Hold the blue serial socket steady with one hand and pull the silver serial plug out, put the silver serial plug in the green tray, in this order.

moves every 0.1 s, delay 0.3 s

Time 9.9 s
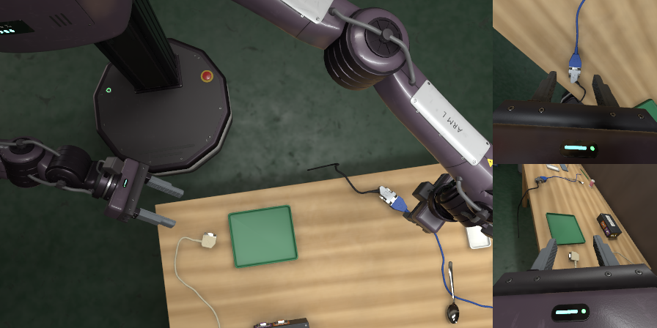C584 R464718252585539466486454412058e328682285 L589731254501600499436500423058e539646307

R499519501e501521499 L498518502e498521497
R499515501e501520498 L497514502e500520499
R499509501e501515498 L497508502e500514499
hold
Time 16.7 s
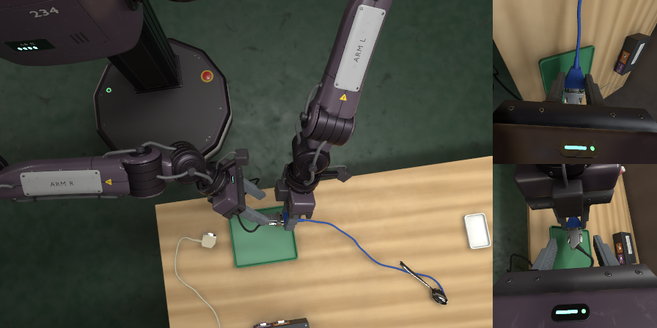C584 R508730252569561461508440421058e382682265 L521741245486578439508440421030e549646349

R511513492499501501460
R507508495500501500460
hold
R499500500500500500460
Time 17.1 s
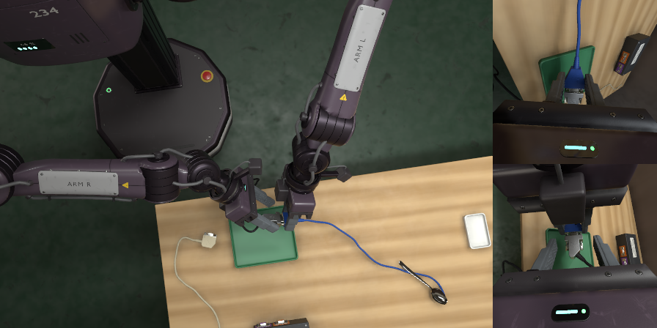C584 R515737247567562460509439421058e390682268 L521741245486578439508440421030e549646349

R498499500500500500463
hold
L499499501
hold
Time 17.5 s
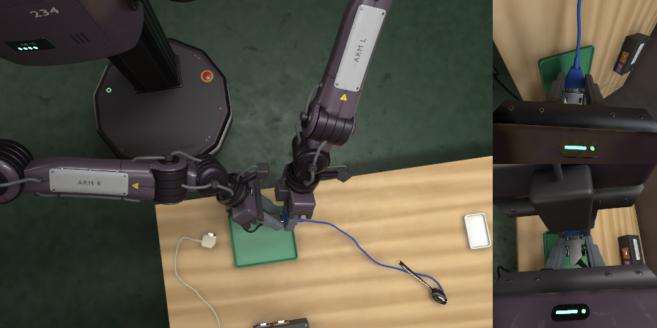C584 R516739246567562459508440421031e392682269 L521741245486578439509440421030e549646349

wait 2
R495498500
R490497501
R485496501
R482495501e487494491
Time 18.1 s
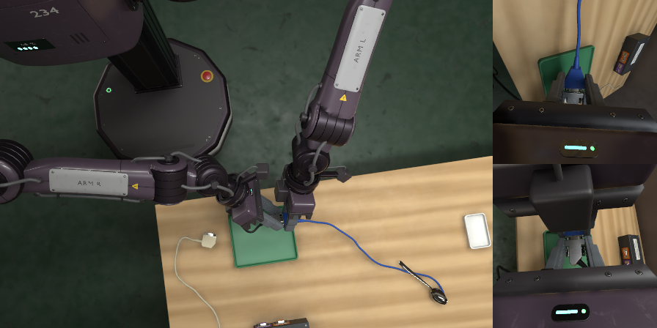C584 R516739246567562460508440421030e391682269 L520741245486578439509440421030e549646349

R478495501e484492489
R477495501e482496491
R487496503
hold
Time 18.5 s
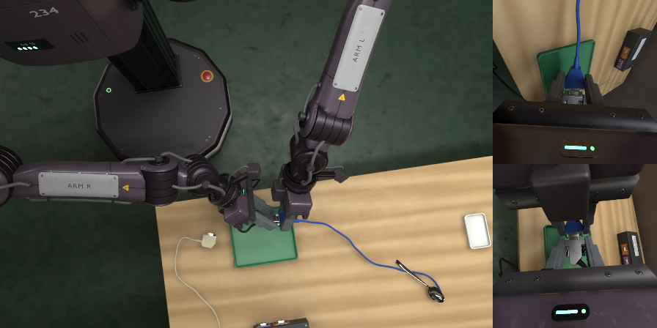C584 R509737246567562459508440421030e385680265 L521741245486578439508440421030e549646349

hold
hold
hold
hold
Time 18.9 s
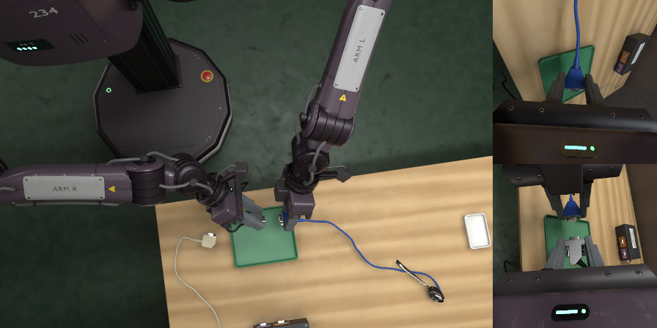C584 R506736246567562459508440421030e382680264 L521741245486578439508440421030e549646349

hold
hold
hold
hold
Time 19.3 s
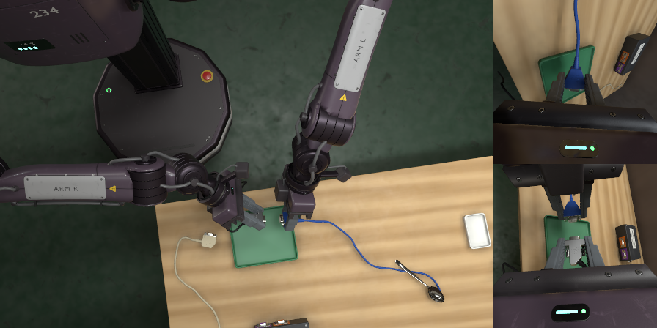C584 R506736246567562459508440421030e382680264 L521741245486578439508440421030e549646349

hold
hold
hold
hold
